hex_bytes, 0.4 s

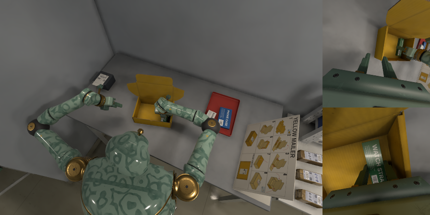R -15 1010 544, 5 97 23, 98 -1 -18, 41. L -303 862 532, 47 84 25, 88 -42 -23, 35. Base. Camera 1029, -3 86 51, 100 4 0

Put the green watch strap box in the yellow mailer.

8047FF8028008008007DC800800800800800800AEE800800800
